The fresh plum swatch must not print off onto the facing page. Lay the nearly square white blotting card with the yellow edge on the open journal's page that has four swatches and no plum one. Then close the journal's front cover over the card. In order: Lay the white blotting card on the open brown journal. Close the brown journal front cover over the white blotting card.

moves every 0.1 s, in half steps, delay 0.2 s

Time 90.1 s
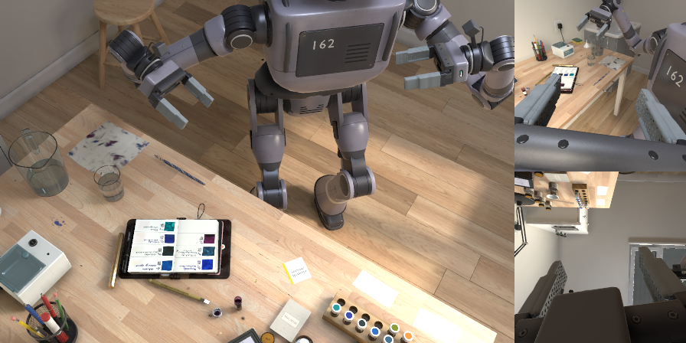C553 R473710449574543448549518585094e428743522 L585692465403522500503514599094e664737499

hold
R500496500 L500496500
R500484500e500484500 L500484500e500484500
R500468500e500468500 L500468500e500468500
R500454500e499456498 L500454500e499456498
R500450500e497452497 L500450500e499452496
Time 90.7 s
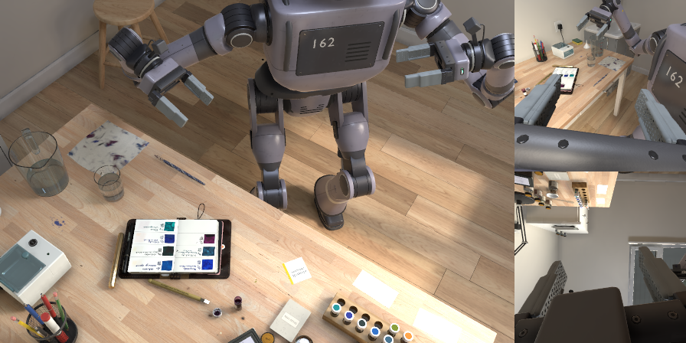C553 R473706449574543448549518585094e428739522 L585688465403522500503515599094e664733498

R500452500e497454497 L500452500e501454497
R500462500e500462500 L500462500e500462500
R500462500e501462502 L500464500e500462500
R500462500e501462502 L500462500e500462500
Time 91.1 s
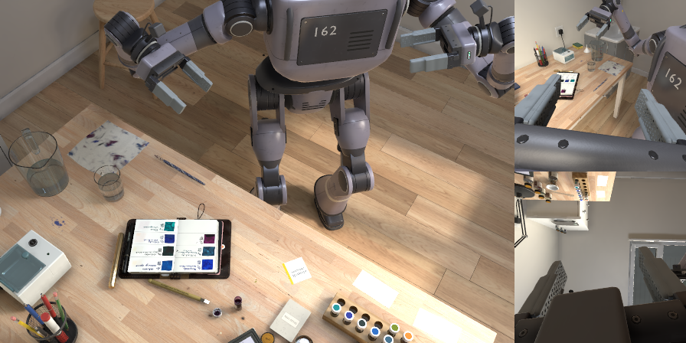C553 R473696449574543448549518585094e428729521 L585678465403522499503514599094e664724498

R500462500e500462500 L500462500e500462500
R500464500e502464499 L500464500e500462500
R500468500e503468503 L500468500e501466504
R500482500e505478507 L500482500e500478506
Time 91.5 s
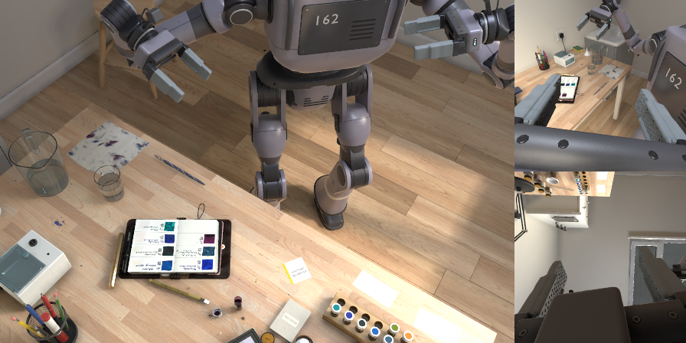C553 R473687449574543448549518585094e428721521 L585669465403522500503514599094e664715498

hold
hold
hold
hold
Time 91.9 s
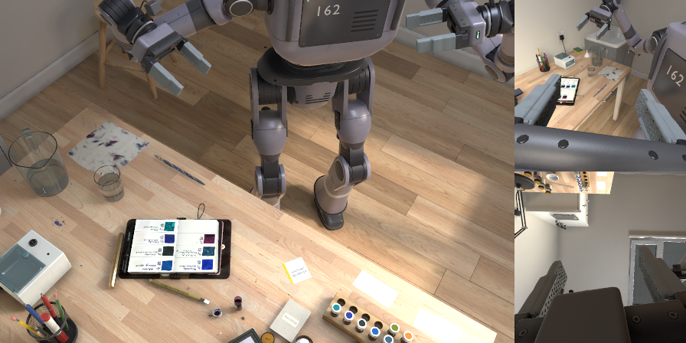C553 R473685449574543448549518585094e428718522 L585667465403522499503514599094e664712499

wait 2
R504498499499498496500
R511494496498498490500
R518488491497496482500
R525482488495494476500
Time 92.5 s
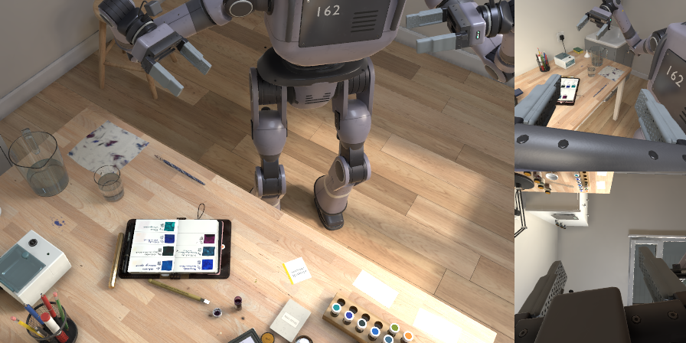C553 R473685449575541448549518585094e429719522 L585667465403522499503514599094e664712499

R530478484494492468500
R533472481494492462500e511518496
R532466477494494455500e513520495
R531460473497494448500e518526491
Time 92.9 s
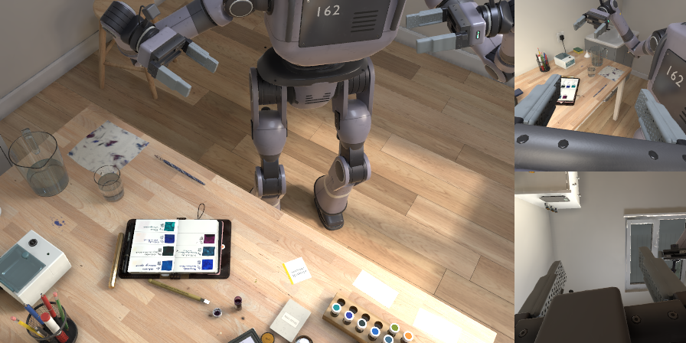C553 R479680446584523451548510587094e431722521 L585667465403522499503514599094e664712499

R525456469499496441500e523530487
R517454461501498435500e525532486
R508458454506500431500e527532486
R498466445511502427500e532534484
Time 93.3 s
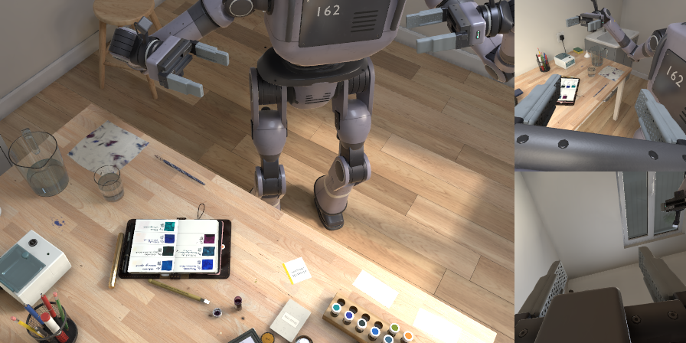C553 R485673440588491454546495589094e434727519 L585667465403522499503515599094e664712499

R492480434519504426500e533534481
R487496421526506428500e536532478
R484516408531510430500e537530473
R486540396538514436500e538526471
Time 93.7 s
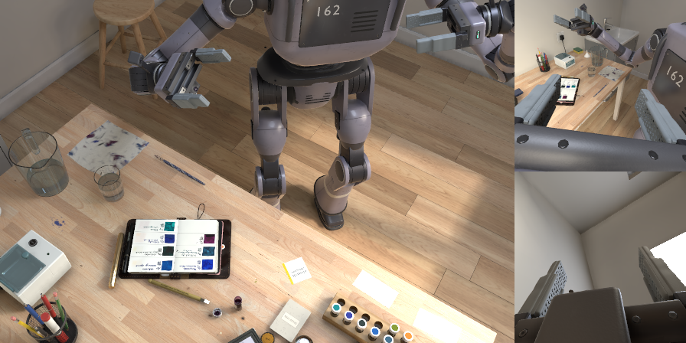C553 R484666426568448448534459585094e442735513 L585667465403522499503515599094e664712499

R494566389547516444500e539524468
R512590391553514452500e539520466
R536612397560510460500
R560630411564506472500
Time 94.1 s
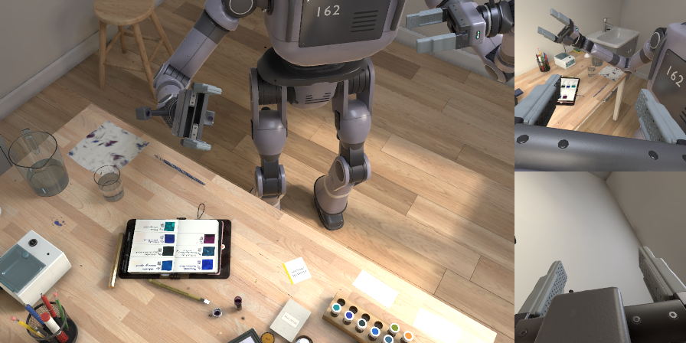C553 R483677403535444425514424563094e451741506 L585667465403522499503515599094e664712499

R578638430565500480500e537508467
R593642448566496488500e534504466
R600644464566494499500e532500465
R594638482563492508500e527496464
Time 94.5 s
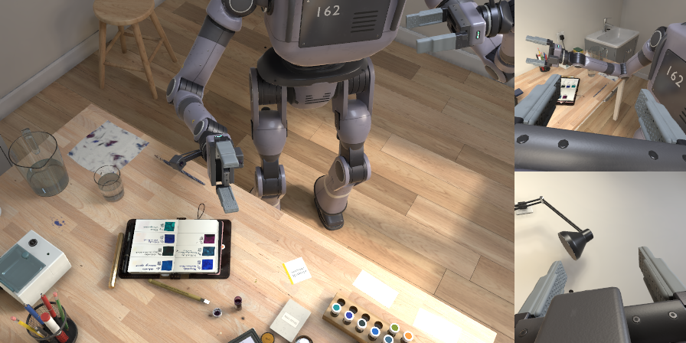C553 R498706385524480405497402520094e460743498 L585667465403522499503515599094e664712499

R584630496559490514500e523492464
R578618509553488516500e521490464
R567602519548488518500e518490470
R557588526541486519500e517490472
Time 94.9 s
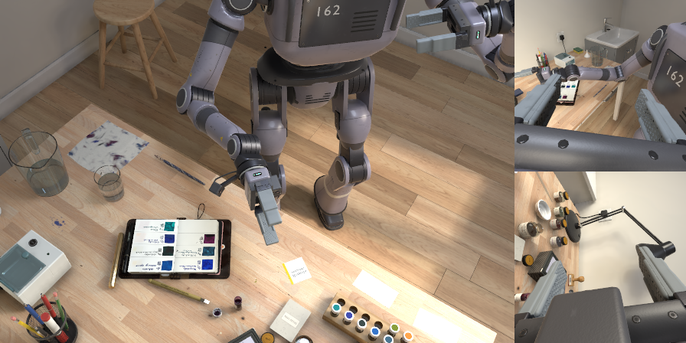C553 R518736382530526408504403474094e466742490 L585667465403522499503514599094e664712499

R545572528534486517500
R537558529527488515500
R526544524522492513500
R517530517516494509500
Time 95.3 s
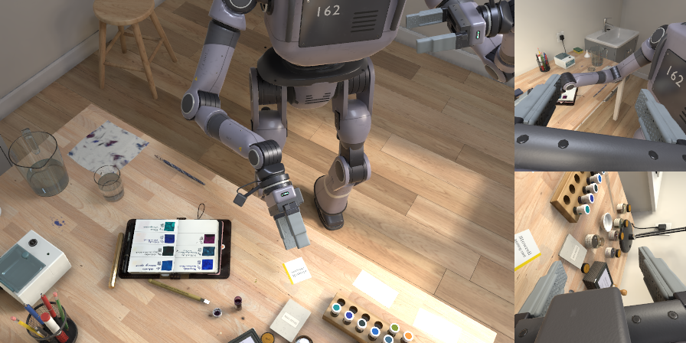C553 R530754388533555423520416449094e470740485 L585667465403522499503514599094e664712499

R510516509508496505500
hold
R500500500
hold
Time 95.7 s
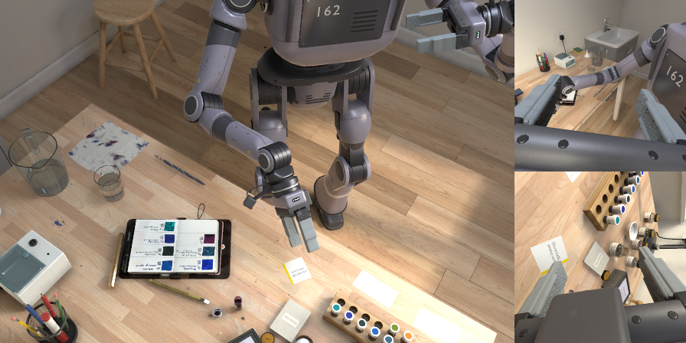C553 R533760391532564430527423442094e471740484 L585667465403522499503514599094e664712499

hold
R502516489
R505536474
R507548463
R509552460
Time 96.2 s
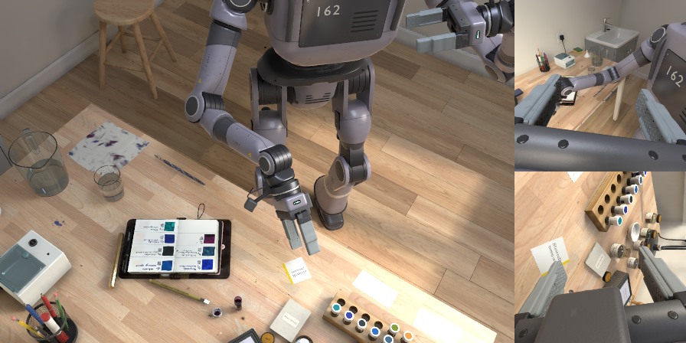C553 R533763388532564430527423442094e473740483 L585667465403522499503515599094e664712499

R508544469
R505532479
R502526489
R502524493
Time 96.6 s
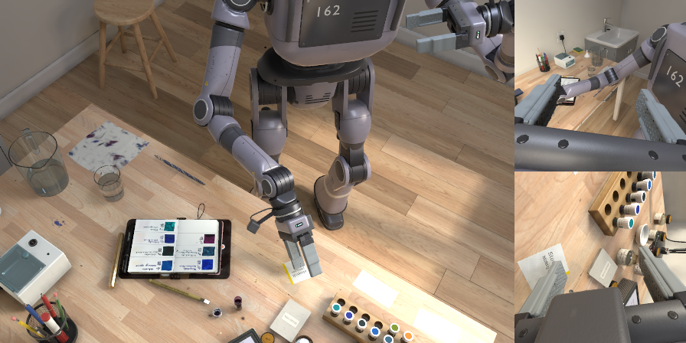C553 R535773381532564430527423442094e478739480 L585667465403522499503514599094e664712499

R501524497
R500520500500502500500
R495516510500508500500
R493516522503516501500
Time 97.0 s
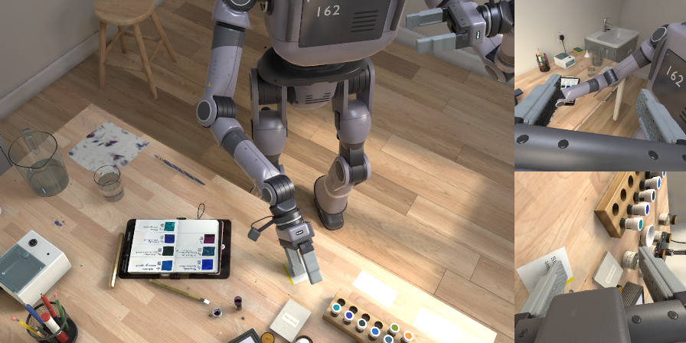C553 R535777380532564430527423442093e480740480 L585667465403522499503515599094e664712499

R489516534504526500500
R487518544504532500500
R484518547504534500500
R482518549504536500500
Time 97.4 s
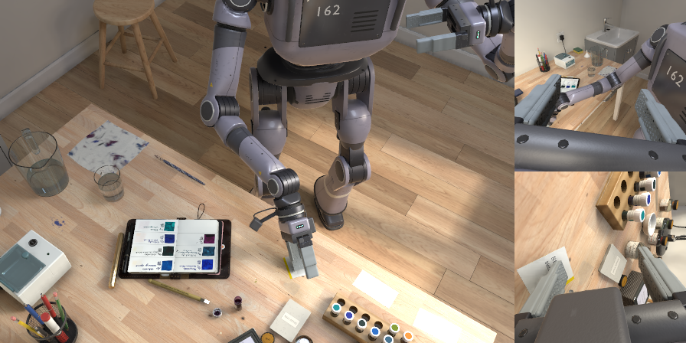C553 R533777386520563425516422439093e482745486 L585667465403522499503515599094e664712499

R482518549504536500500
R483518551504536499500
R481518552504536499500
R479518553504536500500
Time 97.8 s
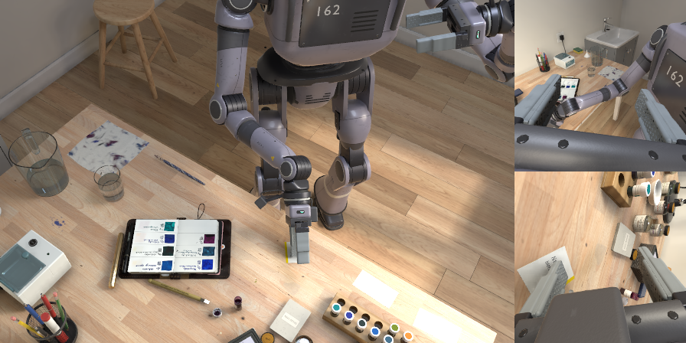C553 R530777395500563422500422437092e488750495 L585667465403522500503515599094e664712499

R481518552506536500500
R482518554506536500500
R481518556504538500500
R483518556504536500500
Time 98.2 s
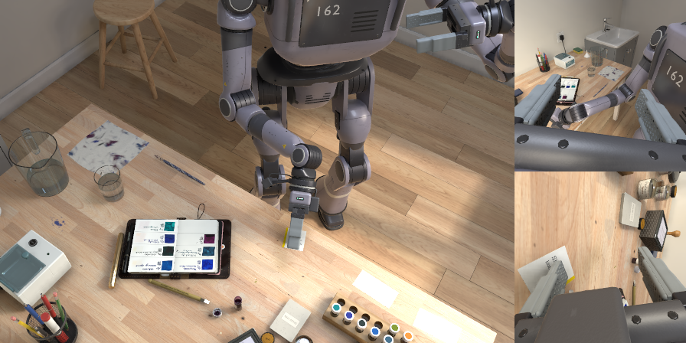C553 R527777405481563425483422439092e494753502 L585667465403522500503515599094e664712499

R483518556506536500500
R484518553506534500500
R487518545506528500500
R490516536504520500500
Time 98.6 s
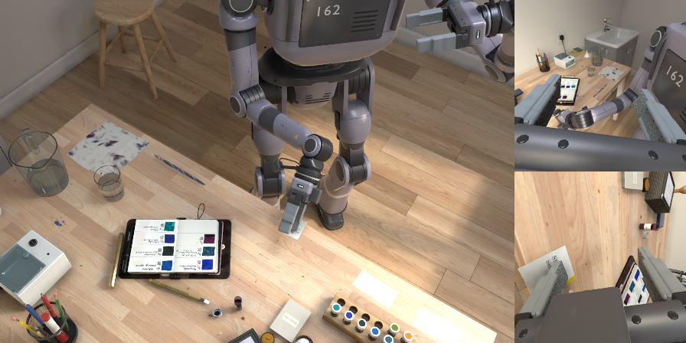C553 R524776415462563432468422446092e501755508 L585667465403522500503515599094e664712499

R492502524
R496488519
R510478522500504504500e502500499
R525476533493506509500e500498494
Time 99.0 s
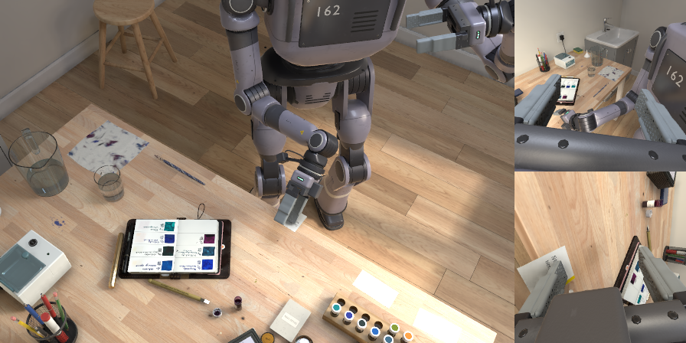C553 R523776420457564436464423448094e503755510 L585667465403522500503514599094e664712499

R535484547490506512500e495498493
R539494552488506513500e497498493
R534500545488506513500e505498496
R525500531491506510500e507498495
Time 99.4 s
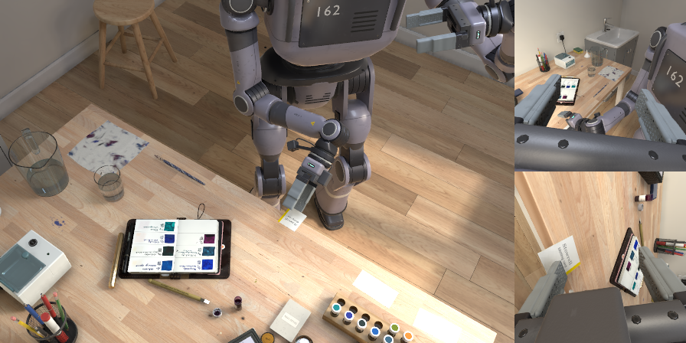C553 R530772429449555434469416455094e502755509 L585667465403522499503515599094e664712498

R513500517e504498494
hold
hold
hold
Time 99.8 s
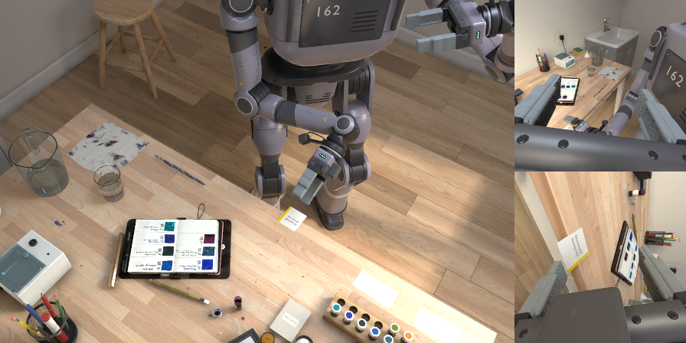C553 R533772434445550433471413459094e503755508 L585667465403522500503515599094e664712499

R499520498500502500500
R498538494500506500500e503498492
R494538489502506499500e501496487
R487528483500504500500
R482522481500502500500
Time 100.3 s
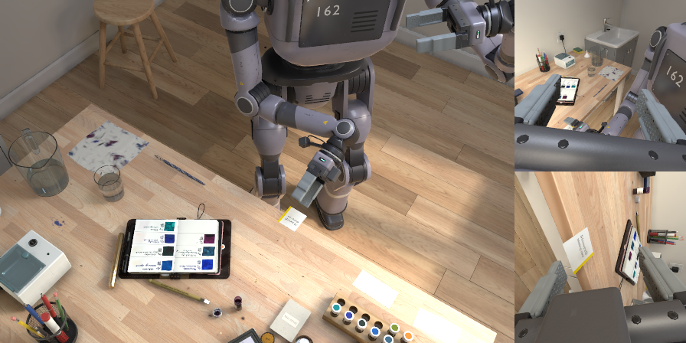C553 R533777433443550435470413460094e504754507 L585667465403522499503514599094e664712499

R483518483
R489510489
R496502495
hold
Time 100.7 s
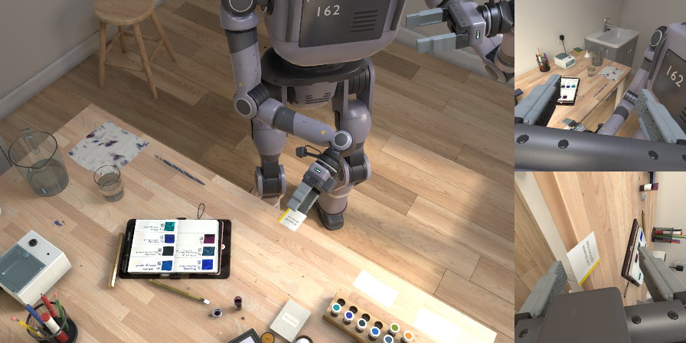C553 R530782429442550436470413460094e502754505 L585667465403522499503514599094e664712499

R500500500500500500460
R501500502500500500460
R501500502500500500460
R500500500500500500460
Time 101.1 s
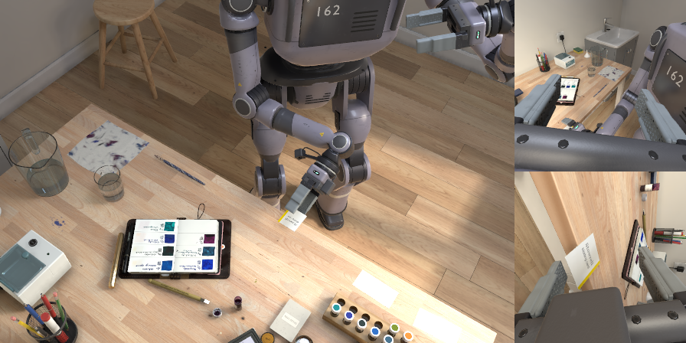C553 R529782429442550436470413460093e502754505 L585667465403522499503514599094e664712499

R500500500500500500460
R500500500500500500460
R500500500500500500460
R500500500500500500460
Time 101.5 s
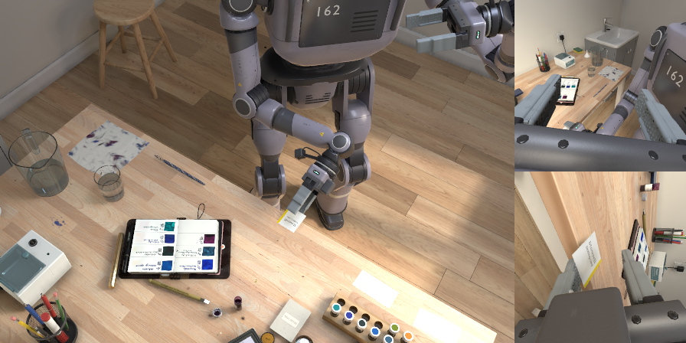C553 R529782429442550436470413460054e502754505 L585667465403522499503514599094e664712499

R500500500500500500485
hold
hold
hold
